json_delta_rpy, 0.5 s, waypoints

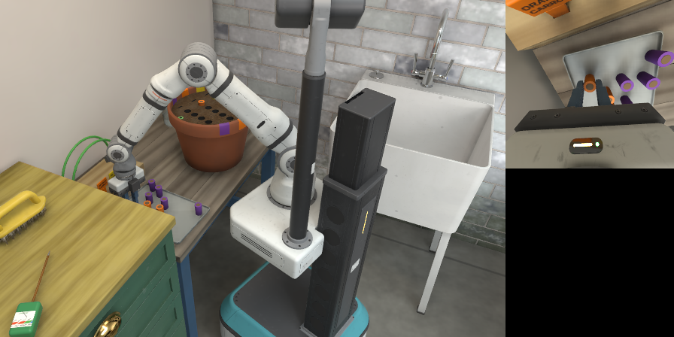R 455 359 51, 0 1 -100, 9 -100 -1, 22. Base. Camera -576 920 1046, 52 -60 -61, -75 -67 1

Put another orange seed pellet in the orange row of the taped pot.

{"arm": {"position": {"x": 2.1, "y": -19.9, "z": 88.6}, "grip": 0.12}}
